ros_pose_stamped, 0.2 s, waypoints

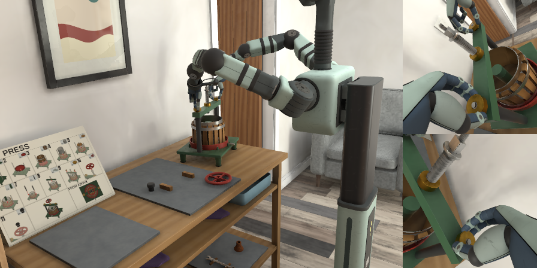R 619 -112 270, -2 0 -100, 87 49 -2, 21, tips 17 24 103, 20 55 104, 4 61 105, -9 34 51. L 567 111 271, 0 0 -100, -70 71 0, 27, tips 13 -21 104, 19 -60 105, 6 -61 105, -8 -34 51. Base. Camera -401 1368 643, 58 -76 -30, -80 -59 -5
right_pose: {position: {x: 0.6194, y: -0.1125, z: 0.2702}, orientation: {x: -0.504, y: -0.864, z: 0.005, w: 0.006}}
right_gripper: {position: 0.0207}
right_thumb: {thumb_x: 0.0169, thumb_y: 0.0245, thumb_z: 0.1034}
right_index: {index_x: 0.0196, index_y: 0.0548, index_z: 0.1040}
right_middle: {middle_x: 0.0039, middle_y: 0.0608, middle_z: 0.1046}
right_ring: {ring_x: -0.0087, ring_y: 0.0336, ring_z: 0.0509}
left_pose: {position: {x: 0.5673, y: 0.1113, z: 0.2710}, orientation: {x: 0.381, y: -0.925, z: -0.001, w: 0.001}}
left_gripper: {position: 0.0270}
left_thumb: {thumb_x: 0.0126, thumb_y: -0.0209, thumb_z: 0.1040}
left_index: {index_x: 0.0195, index_y: -0.0598, index_z: 0.1051}
left_middle: {middle_x: 0.0058, middle_y: -0.0610, middle_z: 0.1050}
left_ring: {ring_x: -0.0085, ring_y: -0.0337, ring_z: 0.0511}
base: {forward: 0.0000, left: 0.0000, turn_left: 0.000}

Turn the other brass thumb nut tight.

right_pose: {position: {x: 0.6207, y: -0.1152, z: 0.2713}, orientation: {x: -0.602, y: -0.799, z: 0.006, w: 0.003}}
right_gripper: {position: 0.0060}
right_thumb: {thumb_x: 0.0159, thumb_y: 0.0576, thumb_z: 0.0873}
right_index: {index_x: 0.0175, index_y: 0.0398, index_z: 0.0990}
right_middle: {middle_x: 0.0042, middle_y: 0.0395, middle_z: 0.0966}
right_ring: {ring_x: -0.0087, ring_y: 0.0336, ring_z: 0.0496}
left_pose: {position: {x: 0.5666, y: 0.1112, z: 0.2710}, orientation: {x: 0.273, y: -0.962, z: -0.001, w: 0.002}}
left_gripper: {position: 0.0120}
left_thumb: {thumb_x: 0.0176, thumb_y: -0.0569, thumb_z: 0.0870}
left_index: {index_x: 0.0175, index_y: -0.0388, index_z: 0.0980}
left_middle: {middle_x: 0.0048, middle_y: -0.0420, middle_z: 0.0970}
left_ring: {ring_x: -0.0085, ring_y: -0.0338, ring_z: 0.0498}
base: {forward: 0.0001, left: 0.0000, turn_left: 0.000}
